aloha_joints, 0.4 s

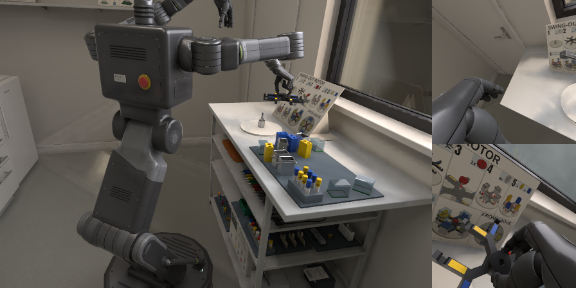R joints 97 41 -106 78 63 -95 112, 567 -367 1042, -1 -1 -100, 26 -97 1, 18, tips 15 23 124, 14 69 125, 7 45 63, -10 43 56, -22 42 51. L joints 107 -3 -59 68 58 -110 60, 500 -70 1339, 0 0 -100, -100 0 0, 96, tips 15 12 123, 21 -106 124, 4 -106 125, -13 -107 122, -28 -104 102. Torso joints 377. Base. Camera -803 -639 1367, 83 38 -41, 43 -90 4
[1.873, -0.051, -1.028, 1.189, 1.009, -1.912, 1.044, 1.00, 0.015, 0.012, 0.123, 0.021, -0.106, 0.124, 0.004, -0.106, 0.125, -0.013, -0.107, 0.122, -0.028, -0.104, 0.102, 1.700, 0.715, -1.848, 1.362, 1.099, -1.653, 1.954, 0.19, 0.015, 0.023, 0.124, 0.014, 0.069, 0.125, 0.007, 0.045, 0.063, -0.010, 0.043, 0.056, -0.022, 0.042, 0.051, 0.377, 0.000, 0.000, 0.000]

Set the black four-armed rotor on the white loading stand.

[1.869, -0.051, -1.030, 1.195, 1.007, -1.912, 1.049, 1.00, 0.015, 0.012, 0.123, 0.021, -0.106, 0.124, 0.004, -0.106, 0.125, -0.013, -0.107, 0.122, -0.028, -0.104, 0.102, 1.563, 0.554, -1.832, 1.342, 1.005, -1.540, 1.964, 0.03, 0.017, 0.049, 0.116, 0.018, 0.043, 0.116, 0.007, 0.045, 0.063, -0.010, 0.043, 0.056, -0.021, 0.041, 0.052, 0.379, 0.000, 0.000, 0.000]
